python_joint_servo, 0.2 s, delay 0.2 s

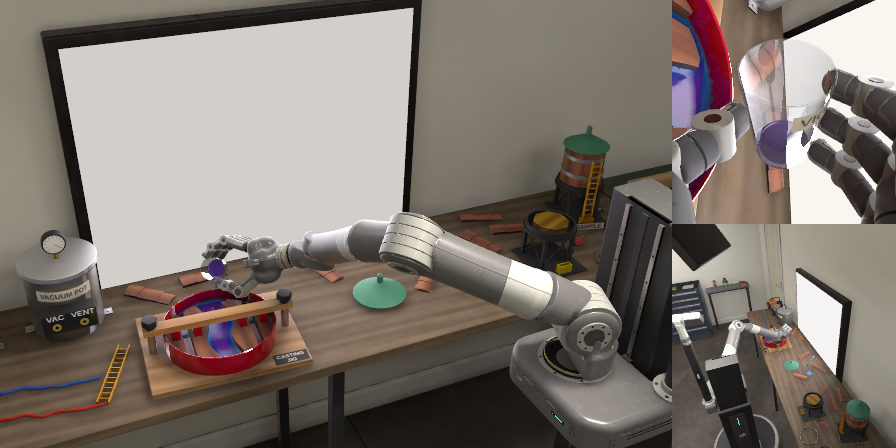R joints 20 60 -50 91 -18 -51 105, 619 -652 134, 71 -61 -36, -8 -58 81, 49, tips 0 -37 176, 30 35 178, 0 35 178, -30 31 178. Torso joints 680. Base. Camera 1022 939 1226, -35 -78 -51, -91 41 1
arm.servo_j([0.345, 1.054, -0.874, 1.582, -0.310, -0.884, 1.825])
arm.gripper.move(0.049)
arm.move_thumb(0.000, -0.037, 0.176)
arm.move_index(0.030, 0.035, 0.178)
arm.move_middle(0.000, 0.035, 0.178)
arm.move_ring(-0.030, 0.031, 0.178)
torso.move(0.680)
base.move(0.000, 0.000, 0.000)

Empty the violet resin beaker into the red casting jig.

arm.servo_j([0.416, 0.971, -0.765, 1.583, -0.434, -0.829, 2.069])
arm.gripper.move(0.034)
arm.move_thumb(0.000, -0.027, 0.174)
arm.move_index(0.030, 0.030, 0.178)
arm.move_middle(0.000, 0.029, 0.177)
arm.move_ring(-0.030, 0.029, 0.177)
torso.move(0.679)
